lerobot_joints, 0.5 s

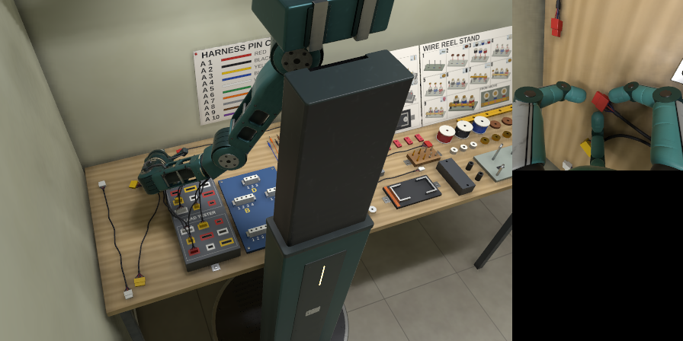R joints -65 19 46 -72 -75 -66, 398 286 787, 46 -12 -88, -83 30 -47, 35, tips 0 -26 136, 22 13 136, -22 13 136. Torso joints 775. Base. Camera -630 386 1924, 61 -26 -75, -38 -93 2
{"j1.pos": -65.3, "j2.pos": 19.1, "j3.pos": 46.2, "j4.pos": -72.3, "j5.pos": -75.0, "j6.pos": -66.4, "grip.pos": 24, "thumb_x.pos": 0.0, "thumb_y.pos": -25.9, "thumb_z.pos": 136.1, "index_x.pos": 22.1, "index_y.pos": 12.7, "index_z.pos": 136.1, "middle_x.pos": -22.3, "middle_y.pos": 12.8, "middle_z.pos": 136.2, "t1.pos": 775.2, "forward.pos": 0.0, "left.pos": 0.0, "turn_left.pos": 0.0}

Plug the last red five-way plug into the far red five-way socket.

{"j1.pos": -65.2, "j2.pos": 19.2, "j3.pos": 45.9, "j4.pos": -72.3, "j5.pos": -74.9, "j6.pos": -66.2, "grip.pos": 9, "thumb_x.pos": 0.0, "thumb_y.pos": -17.2, "thumb_z.pos": 135.7, "index_x.pos": 13.4, "index_y.pos": 7.9, "index_z.pos": 135.6, "middle_x.pos": -13.5, "middle_y.pos": 8.0, "middle_z.pos": 135.8, "t1.pos": 775.1, "forward.pos": 0.0, "left.pos": 0.0, "turn_left.pos": 0.0}
